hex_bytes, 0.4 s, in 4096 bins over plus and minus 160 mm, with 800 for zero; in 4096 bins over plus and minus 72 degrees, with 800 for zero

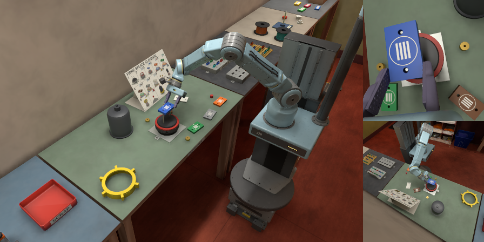R -72 885 1164, -41 72 -56, -80 0 60, 49. Camera 1040, 0 66 75, 100 0 0

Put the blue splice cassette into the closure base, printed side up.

78680187D8008008006FF
